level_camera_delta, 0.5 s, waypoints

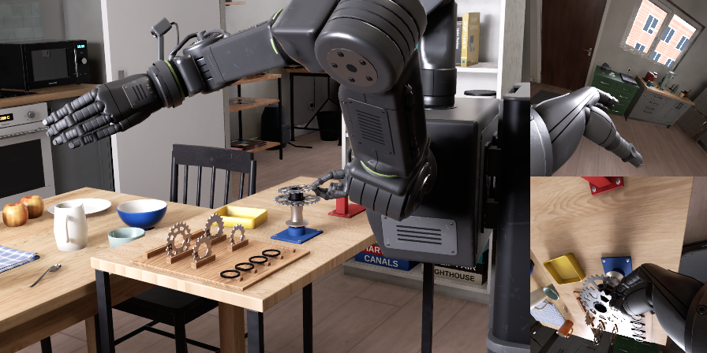R 116 449 1767, -99 10 -8, 10 99 3, 0, tips 14 34 104, 19 43 105, 6 42 105, -9 36 47, -18 35 43. L -259 143 970, -83 45 33, 37 0 93, 81, tips 13 10 103, 18 -89 104, 3 -89 105, -11 -90 102, -24 -88 86. Base. Camera 567, -1 23 97, 100 3 0

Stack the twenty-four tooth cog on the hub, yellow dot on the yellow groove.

R508498500500500499501t500497500i501503500m500501500r500500500l500500500 L500500500 B500500500
